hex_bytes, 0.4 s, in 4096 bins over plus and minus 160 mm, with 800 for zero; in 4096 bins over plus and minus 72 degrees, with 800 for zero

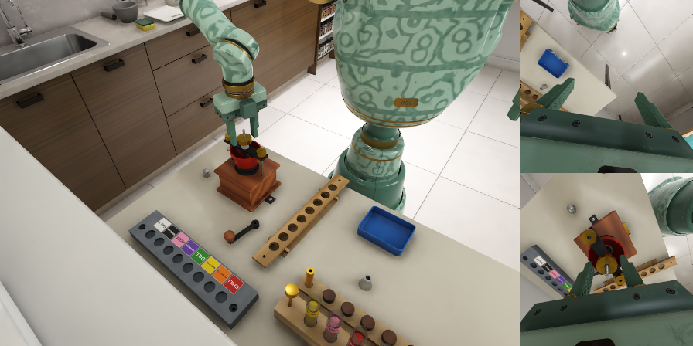R -58 471 619, 0 100 0, 86 0 51, 47. L 519 347 492, 1 100 0, 99 -1 -13, 110. Base. Camera 654, -3 70 72, 100 4 0

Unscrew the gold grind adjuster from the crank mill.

7FB80680B80380BD4F921800800800800800800000800800800
